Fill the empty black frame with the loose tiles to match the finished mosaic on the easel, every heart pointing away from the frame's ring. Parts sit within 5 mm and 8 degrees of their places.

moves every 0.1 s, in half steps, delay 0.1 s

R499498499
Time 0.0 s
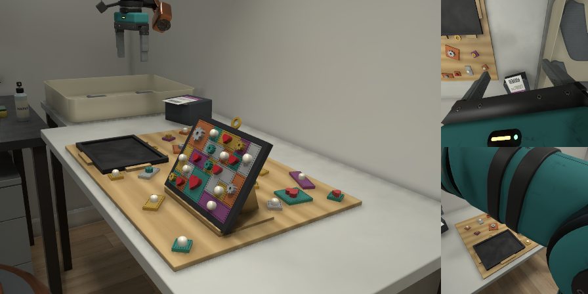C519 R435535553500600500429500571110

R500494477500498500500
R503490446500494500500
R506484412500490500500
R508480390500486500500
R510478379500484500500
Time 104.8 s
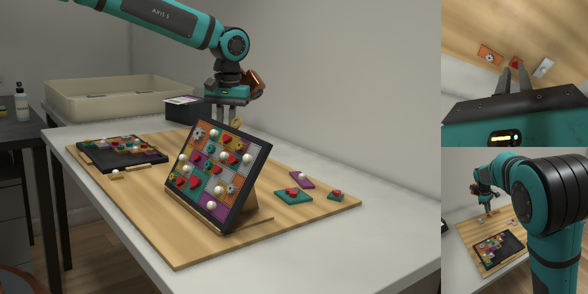C519 R504578506500600500404500529028

R497524503
R496522501
R496516499
R498508499
hold
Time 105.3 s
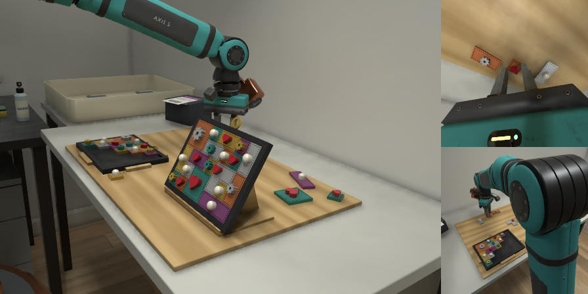C519 R504584506499600500404500528028

hold
hold
R498498501500500500472
hold
hold
hold
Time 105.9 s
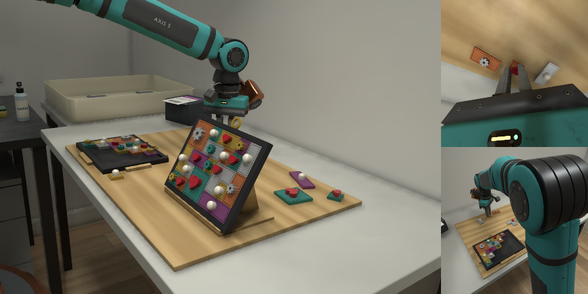C519 R504584506499600500404499528014

R498486501
R498468501
R487448498
R469438492
R440438488499498498500
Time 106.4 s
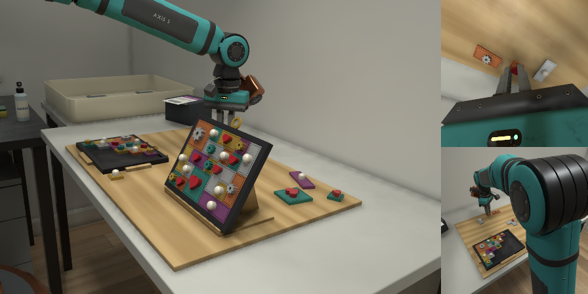C519 R503578506499600500404499528014

R412446484
R392458479500496500500
R383468477
R381476477501496502500
R380480477
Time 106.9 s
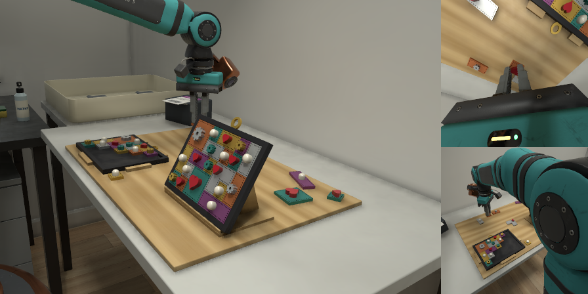C519 R482568501500600500403500526014

R380484476500496500500
R378488476
R379492478500496502500
R379496477
R379500476500496502500
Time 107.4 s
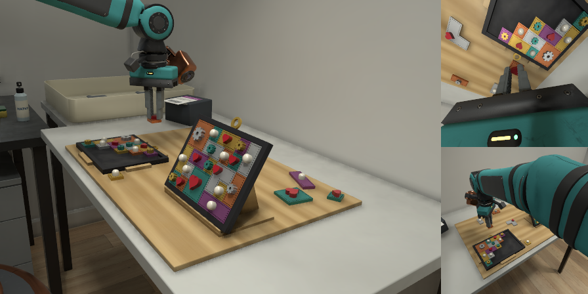C519 R453566496500600500403500523014

R379504475
R383512476500496500500
R391522480
R410530483
R436538487500498502500
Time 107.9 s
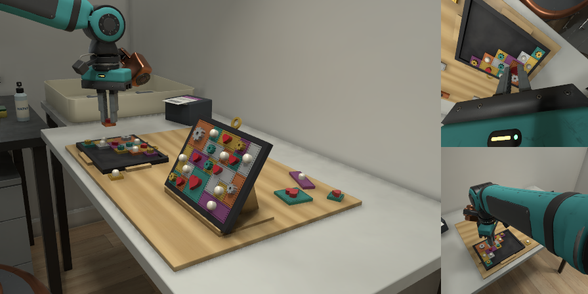C519 R426569491501600500402501521014

R463540491
R485536497
R496526499
R498520498
R498514498
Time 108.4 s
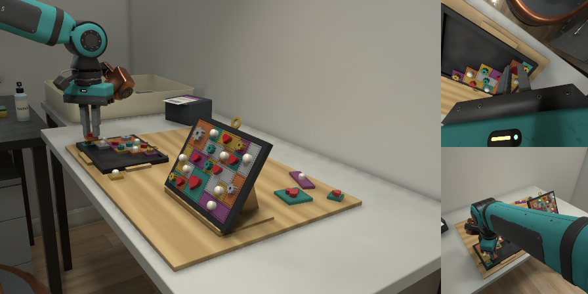C519 R420577490500600500402500520014

R500510498
R500506500
hold
hold
hold
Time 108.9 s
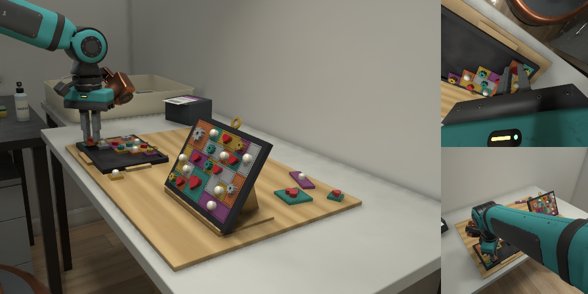C519 R420580490500600500402500520014

R500504498500506500500
R501508496500510500500
R501510496
R501506498500504500500
R500506498
R498508500
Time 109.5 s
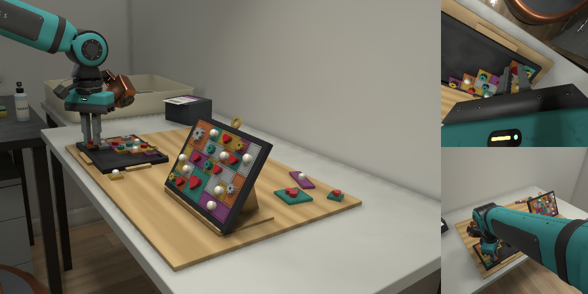C519 R421581489499600500403499525014

R496506501
R495504503
R497502503
R498502500
hold
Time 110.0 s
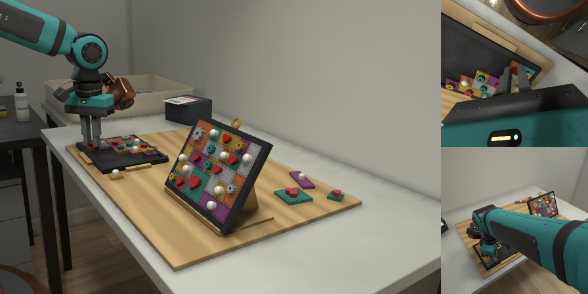C519 R420583490500600500403500525014

hold
R498500499500500500510
R498500499500500500503
hold
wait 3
R500498500
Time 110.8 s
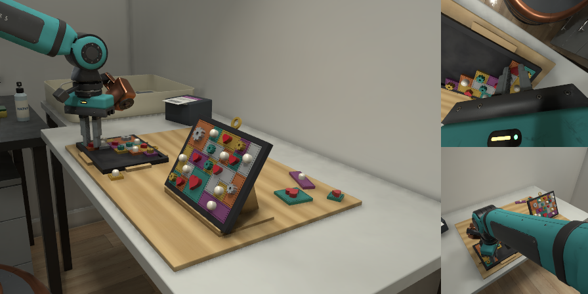C519 R420583490500600500403500525017

hold
hold
hold
R498478499
R502458500
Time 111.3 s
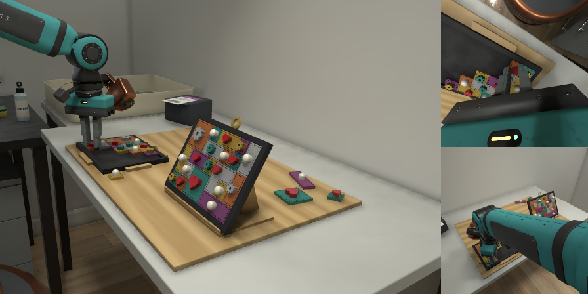C519 R420583490499600500403499525017

R519440503500498498500
R543438506500494498500
R575444504500488500500
R600452497500484500500
R616464487500484500500
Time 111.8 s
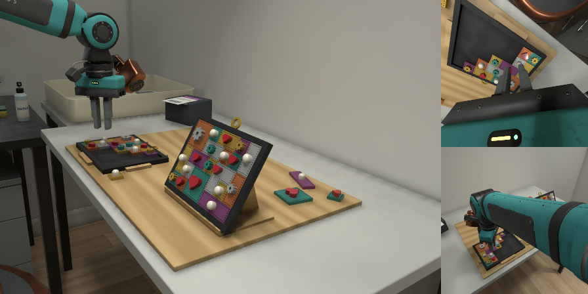C519 R432570491500600500402500518017

R620470475500484500500
R618478465500482500500
R617480458500482498500
R616484453500482498500
R614486449500482498500
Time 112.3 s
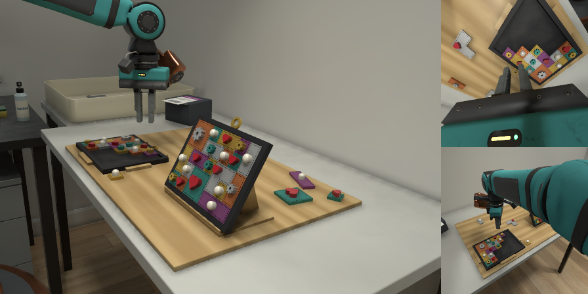C519 R461564483499600501400499505017

R613490442498482498500
R613492439498482498500
R608494435498484498500
R607494432500484498500
R605496431500482498500
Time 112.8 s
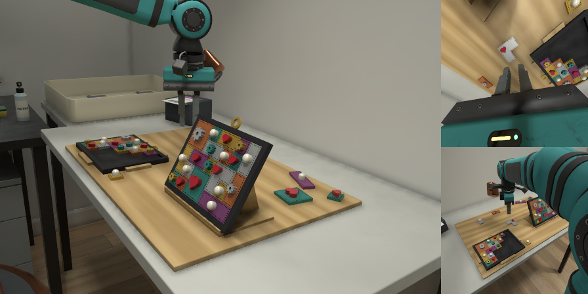C519 R487563469500600501400500491017

R603498429498482500500
R601502427498482500500
R600504424498482498500
R599506422498482498500
R596508422498482498500
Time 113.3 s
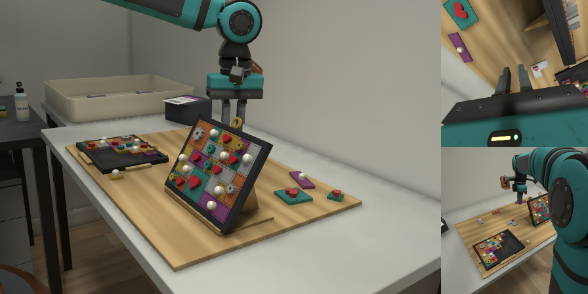C519 R512563452500600501403500476017

R593514420498484500500
R591522419498484499500
R584532423498484499500
R573540432501484498500
R553546449501488498500
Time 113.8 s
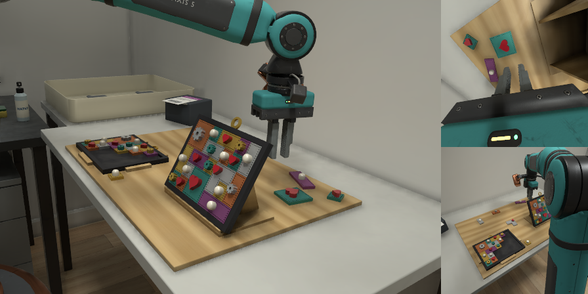C519 R533570433499600501407500463017

R532546467499492497500
R512534486
R502516496
hold
R498498499500500500500
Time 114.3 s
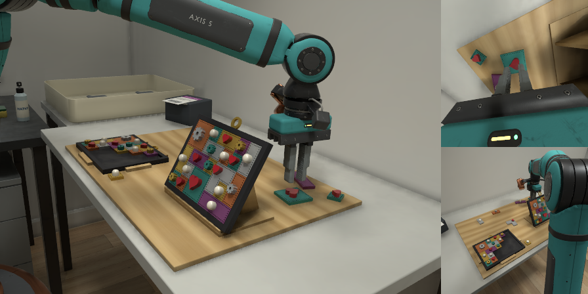C519 R537577429500600500409500460017

R498498499
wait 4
R497496501
hold
hold
R497506503500500500522
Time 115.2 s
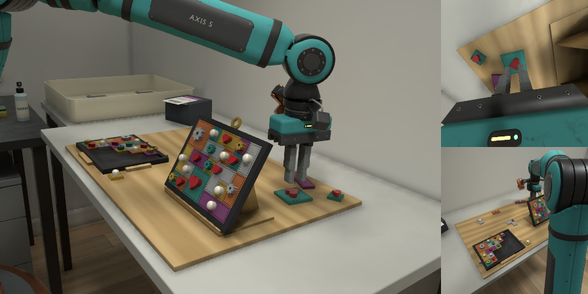C519 R537577429500600500409500460017

R497514503
R497524503
R497524503
R497522501
R497516501
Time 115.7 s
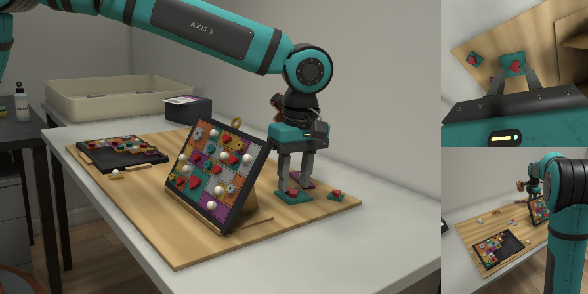C519 R537583430500600500409500460039

hold
hold
hold
R498496499500500500461
hold
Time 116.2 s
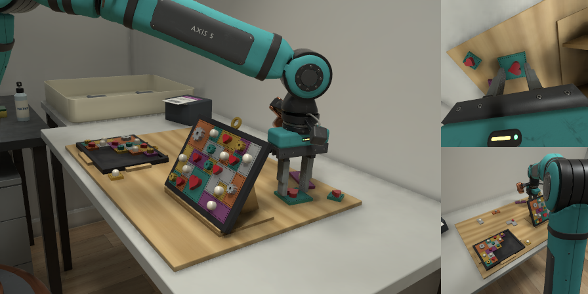C519 R537584430500600500409500460027

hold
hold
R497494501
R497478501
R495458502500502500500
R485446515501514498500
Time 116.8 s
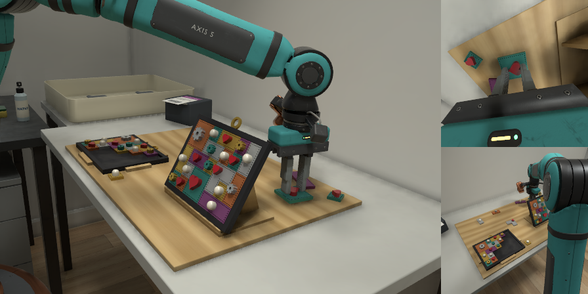C519 R537581430500600500408500460025

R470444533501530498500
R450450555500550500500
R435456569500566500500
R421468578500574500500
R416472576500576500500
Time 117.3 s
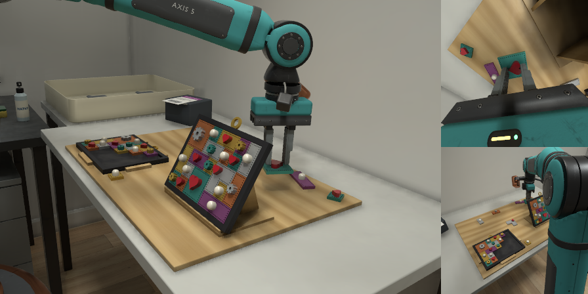C519 R526571442500600500400500500020

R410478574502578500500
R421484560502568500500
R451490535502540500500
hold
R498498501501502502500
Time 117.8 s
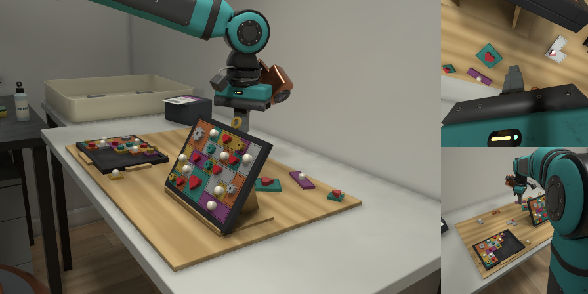C519 R511568454501600500409501542000

hold
hold
R518498483500488500539
R541504465499472498500
R562516448500454500500
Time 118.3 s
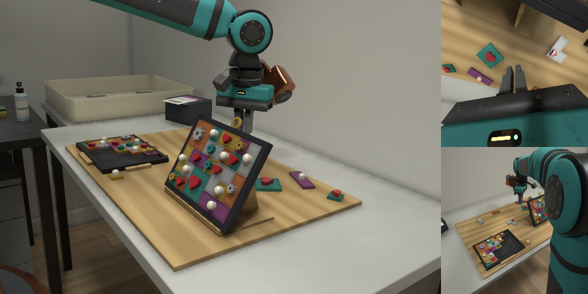C519 R515568451500600500406500535027

R567528447500444500500
R552536456500450500500
R530538474500466498500
R509528489500484498500
R500514498
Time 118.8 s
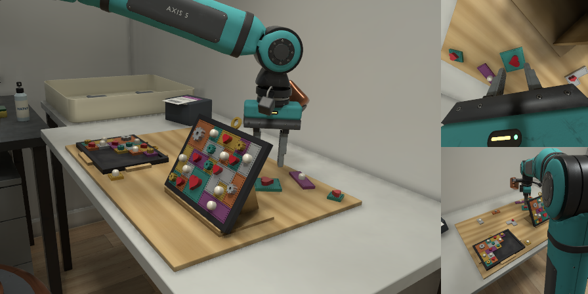C519 R526576443500600500400500503039

R498504500
hold
hold
hold
R498506500500498500500
R498516500
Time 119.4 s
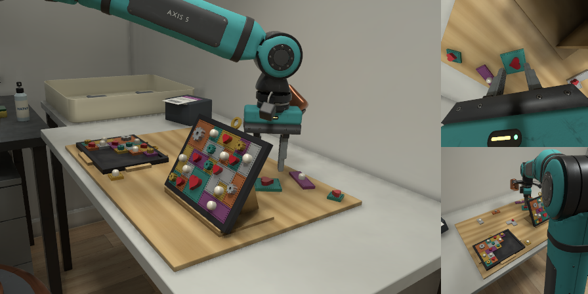C519 R526578443500600500400500502039

R498524500500498500500
R496526500
R496522500
R498518500
hold
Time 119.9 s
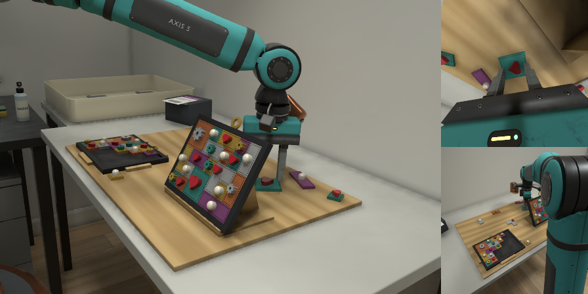C519 R526583443500600500400500501039

R498502500
hold
hold
R498496500500498500461
hold
hold
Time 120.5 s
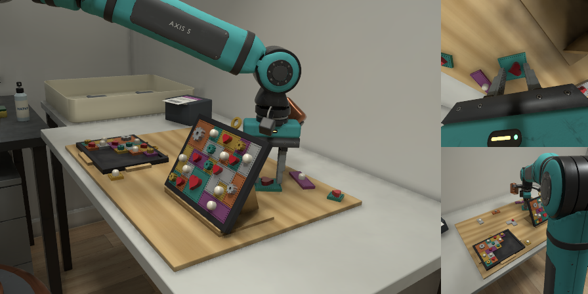C519 R526584443500600500400500501025

hold
R498486500
R498468500
R496446504500508500500
R494430512500520500500
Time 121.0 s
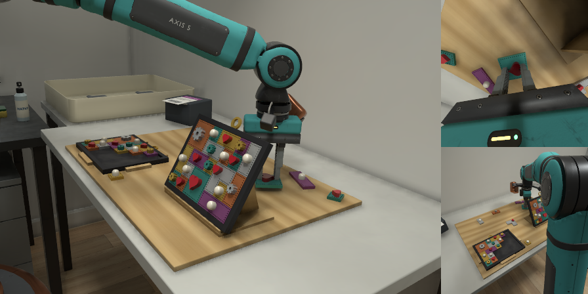C519 R526579443500600500400500502025

R483422528500538500500
R469422552500556500500
R449432569500568500500
R432448578500572500500
R416464575500572500500
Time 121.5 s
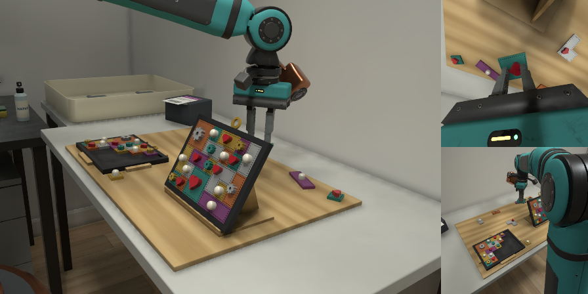C519 R518564455500600500411500545025

R407478569500572500500
R402486562500572500500
R397492555500572500500
R393496550500572500500
R390498546502572501500
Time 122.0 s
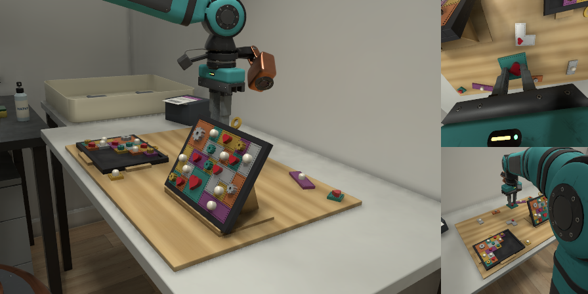C519 R495561469500600499451501587025

R388500540502572501500
R388502536502572501500
R386506530500572500500
R384508528500574500500
R385512524500574500500
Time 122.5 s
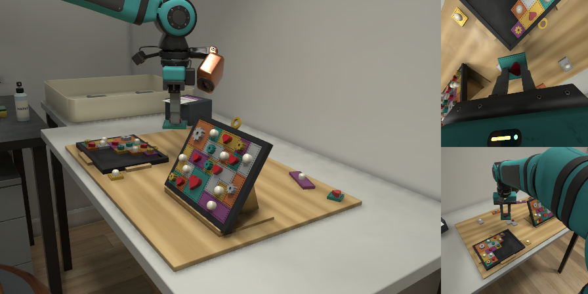C519 R469563478501600500508500600025

R385514520500572502500
R385516517500572502500
R384518514501572502500
R388522511501570502500
R396528507501568502500
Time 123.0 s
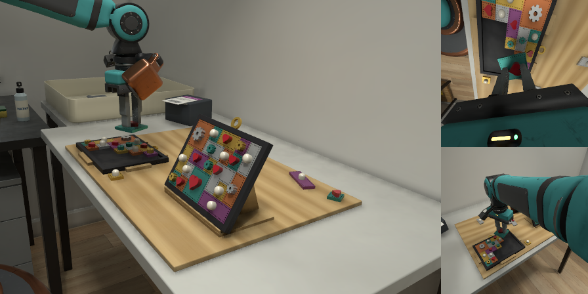C519 R442567482501600500563500578025

R411532505501556502500
R435536503501542501500
R460536501500524500500
R483532500
R494524498
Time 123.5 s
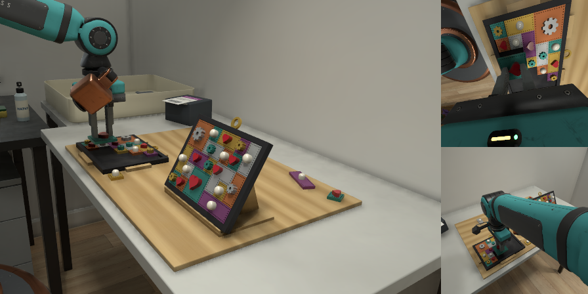C519 R428576483500600500583500555025

R498518499
R498514499
R498510499
R499506497
R501504498
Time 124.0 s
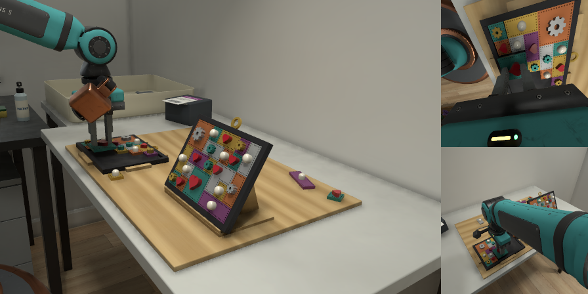C519 R428579483500600500583500555025

hold
hold
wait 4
R499498497
hold
hold
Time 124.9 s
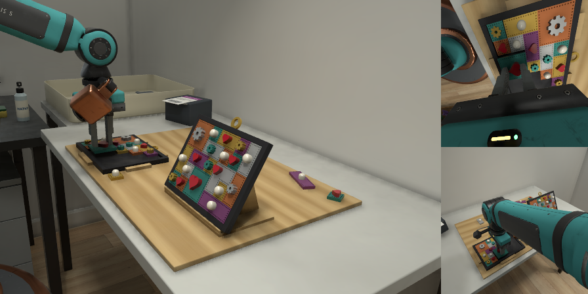C519 R429580482500600500583500555025

hold
R498502499
R499504497500502500500
R499504497
R498504499
R498506499
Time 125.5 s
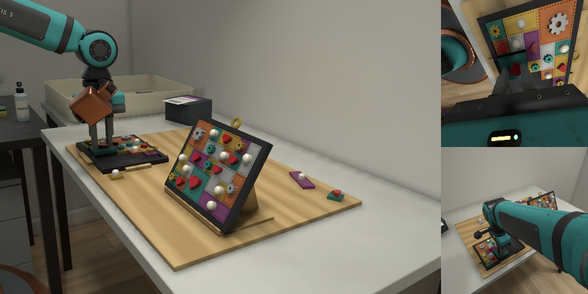C519 R429581482500600500584500554025

R498506499
R496506502
R495504504
R495502504
R497502501
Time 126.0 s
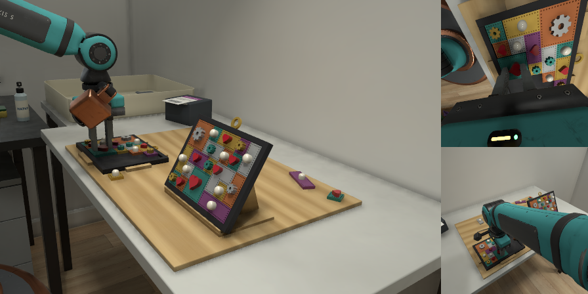C519 R428583483500600500584500554025

hold
hold
hold
R500498500502500501510
R500498500502500501504
hold
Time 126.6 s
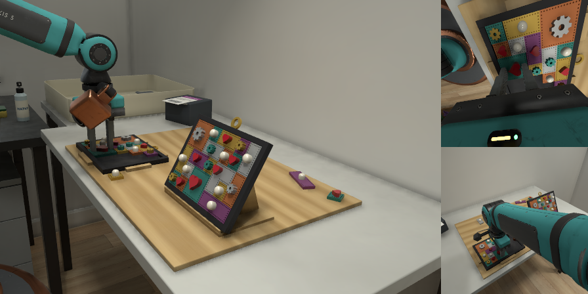C519 R428583483500600500584500554030

hold
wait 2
R498480499
R503460499
R522446503
R548446508498502499500
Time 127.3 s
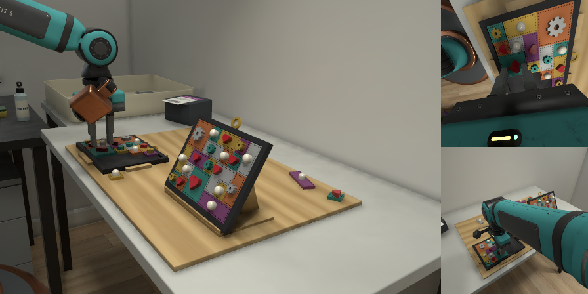C519 R429577483500600500584500554029

R581456512498506499500
R604464513500508500500
R619472506500508500500
R622478499500508500500
R622484494501508498500
